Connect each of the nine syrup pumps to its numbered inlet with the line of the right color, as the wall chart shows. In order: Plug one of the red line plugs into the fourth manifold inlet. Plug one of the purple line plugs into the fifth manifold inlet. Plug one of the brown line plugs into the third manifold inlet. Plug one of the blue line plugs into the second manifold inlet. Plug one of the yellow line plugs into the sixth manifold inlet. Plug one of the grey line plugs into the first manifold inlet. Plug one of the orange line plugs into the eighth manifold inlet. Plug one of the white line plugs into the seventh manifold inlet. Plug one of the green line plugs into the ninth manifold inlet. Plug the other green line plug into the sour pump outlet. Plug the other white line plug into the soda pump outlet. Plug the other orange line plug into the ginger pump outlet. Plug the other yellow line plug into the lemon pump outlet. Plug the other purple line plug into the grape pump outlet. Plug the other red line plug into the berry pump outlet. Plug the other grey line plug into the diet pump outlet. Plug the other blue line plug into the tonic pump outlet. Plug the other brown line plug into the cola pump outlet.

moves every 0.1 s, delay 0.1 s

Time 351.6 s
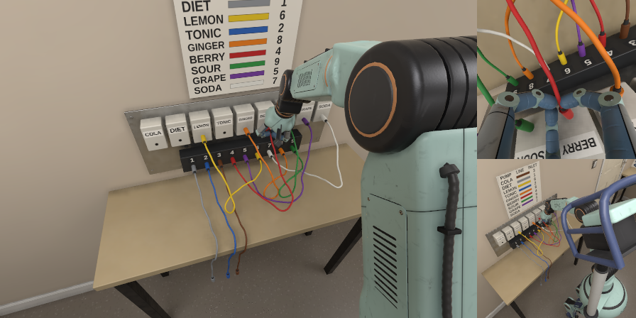C544 R528621406488590542424464554019t500483633i514510632m484504631e542528299

R505488478500502501500t500497500i505501501m498505501
R507490467i499500500
R501491453498499500500t500502500
R491492443497495498500m500501500
R479494440497489495500
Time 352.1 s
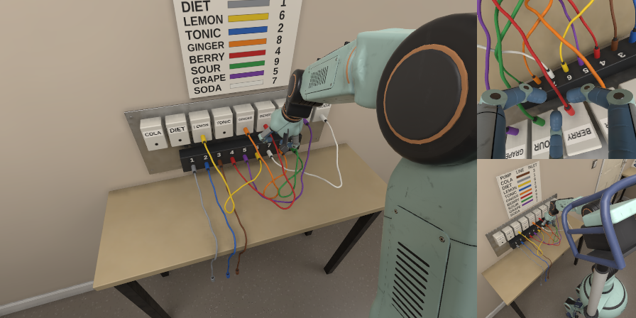C543 R529615388487590541424464555030t500477633i520512633m480511633e543518282

R471497441496483492500
R469499442496478490500
R469502442496474488500
R468508445496471487500
R466514447496468486500
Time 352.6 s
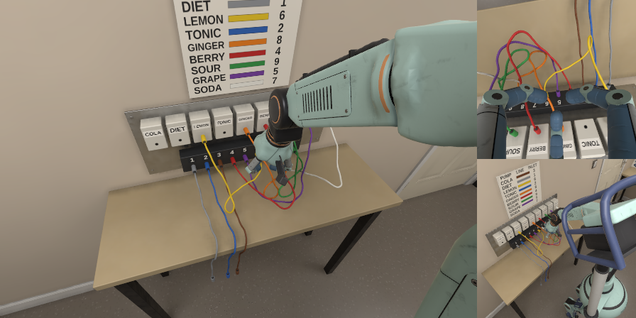C543 R514615356490594533405482524030t500477633i520511633m480511633e544512263

R466520453497467487500
R466525457497467488500
R465528460498466488500
R464530461498465489500
R465531461498466490500
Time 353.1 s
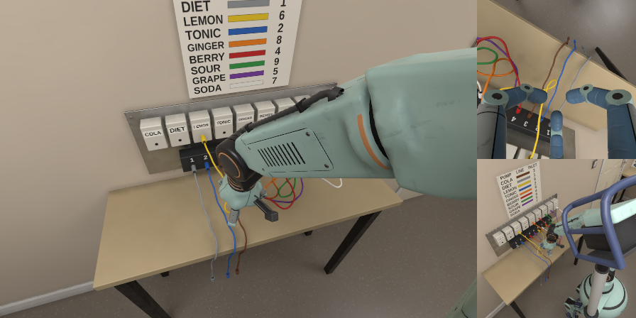C543 R495627332496597525407506463030t500477633i520511633m480511633e541513264

R466532460498466490500
R470532461498467490500
R474533461499466489500
R480534464499466488500
R486533468499468487500
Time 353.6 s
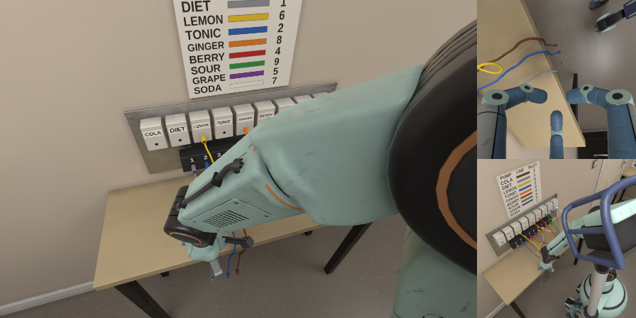C543 R479645310503597522451521416030t500477633i520511633m480511633e525518271

R491532473500469486500
R494533478501469485500
R496533483502469484500
R497533487503469484500
R499532492504470484500
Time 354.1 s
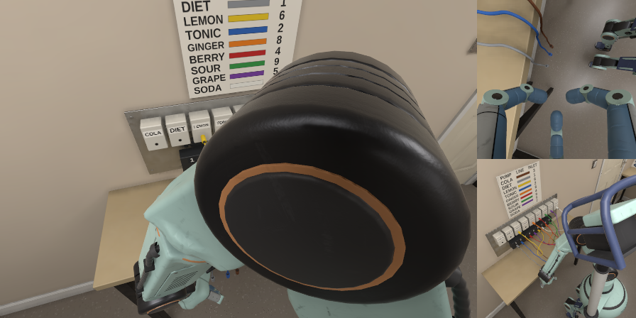C543 R475663297516594530514528405030t500477633i520511633m480511633e502528272

R499532496505471483500
R499533499506470482500
R497534502506470483500
R495535504507470484500
R492537505508470484500
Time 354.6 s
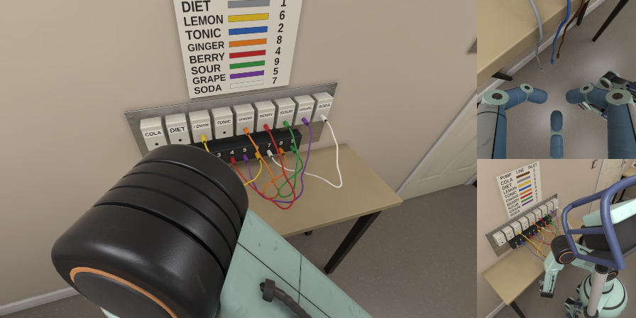C543 R475682297523583550570521432030t500477633i520511633m480511633e480547270

R487540505509470484500
R484546505510470485500
R480552506512471487500
R477557508514473488500
R479559511516478491500
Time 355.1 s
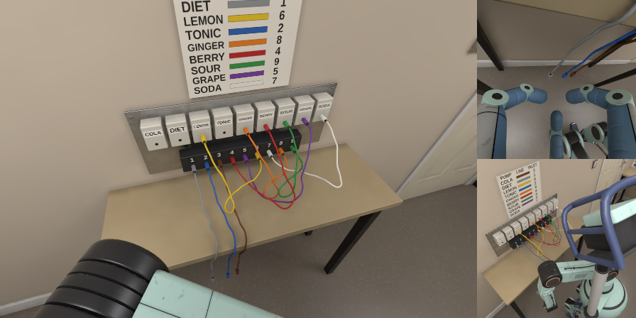C543 R466706301511566574598504482030t500477633i520512633m480512633e460583264

R484562515519482493500
R493562519522487495500
R504559521525492497500
R519555519527497499500
R531546513526500501500
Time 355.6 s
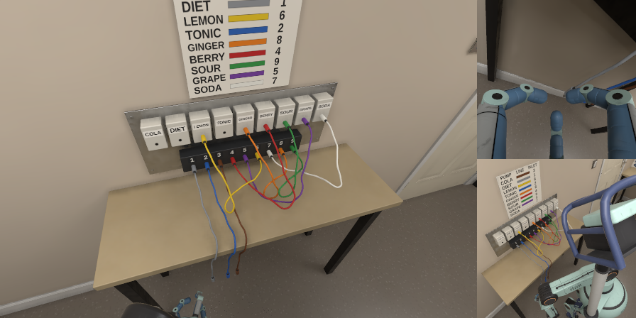C543 R462738311498531595600492505030t500477633i520511633m480512633e464638263

R534532505521501503500
R531521501516501503500
R517509500509500502500
hold
hold
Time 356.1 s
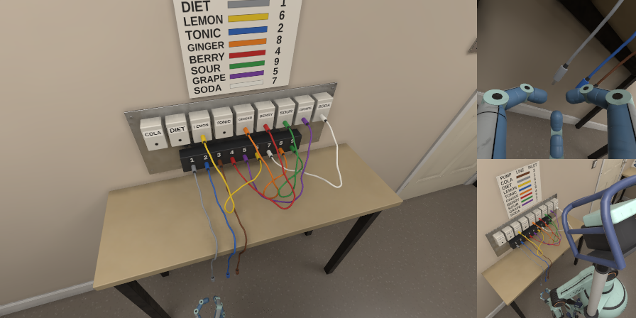C543 R476750313499502600600493501030t500477633i520511633m480512633e477662261

hold
R500493505
R500484510
R499478515
R499476520
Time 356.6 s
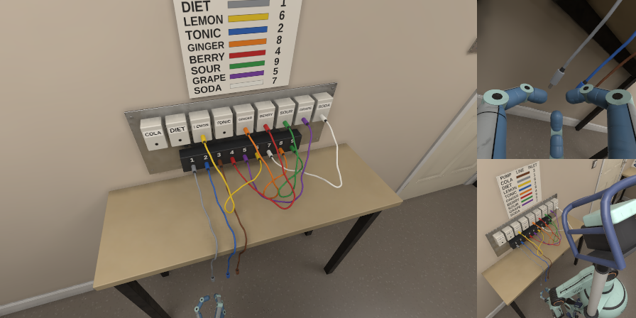C543 R476745316499502600600494501030t500477633i520511633m480512633e474656266

R499482526
R499489529499500499500
R500494526
R500497519500500500500
R500499510
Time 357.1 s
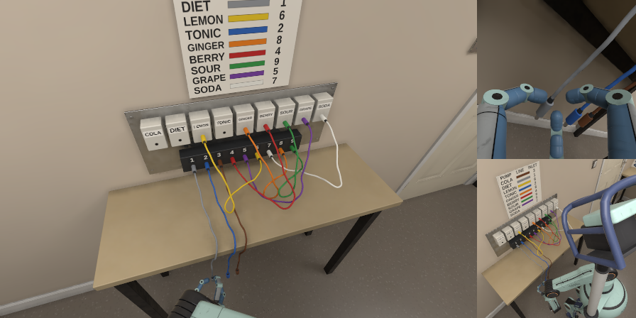C543 R475738329499503600600493501030t500477633i520511633m480512633e474650278

hold
hold
hold
R499501499t500505500i496497500m504497500
hold
Ri496497500m505497500
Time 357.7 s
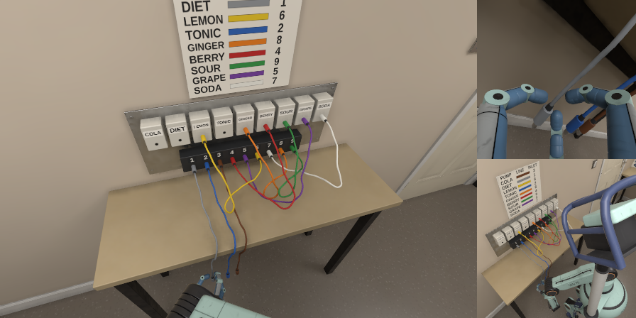C543 R475738331499503600600493501023t500481633i517510633m483510633e475650279

Rt500504500i495498500m505498500
Rt500504500i495498500m505498500
Rt500504500i495498500m505497500
Rt500499499i495497499m500499499
Ri495497499
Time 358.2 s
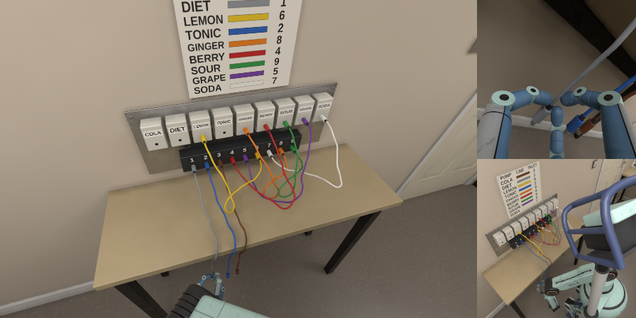C543 R475738331499503600600493501012t500484634i511507633m489507633e475650279

Rt500499499i495497500
Ri496497500
Ri496497500
Ri495497500
hold
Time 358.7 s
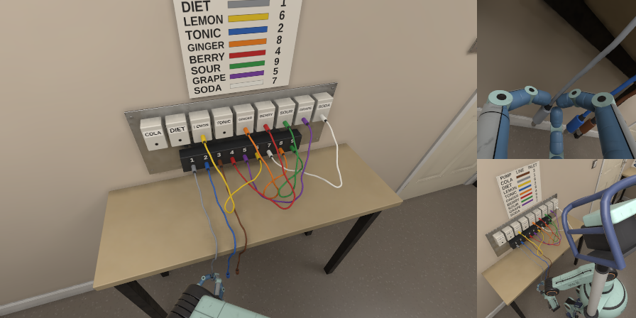C543 R475738331499503600600493501010t500483633i506504634m487507632e475650279

R500499500i495497499
R500496498t500505497i494496494m505497497
R500492495t500513493i486491486m514492490
R500486492t500514491i485491484m515491488
R500483490t500509495i489493490m509494494
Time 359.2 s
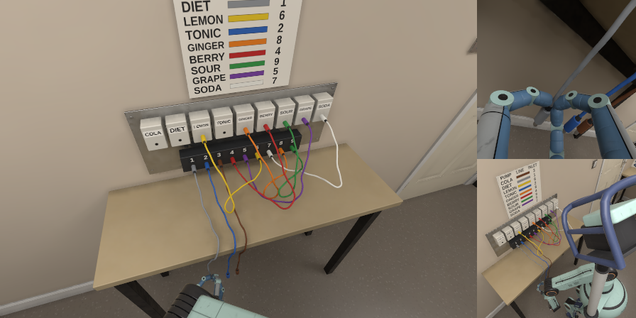C543 R475735329499503600600493502002t500487631i502502632m491506630e472646278

R500489493t500509495i487492489m510494493
Ri487492488
Rt500510494i486491487m511493491
Rt500511494m512493491
Rt500511493i485491486m512492490
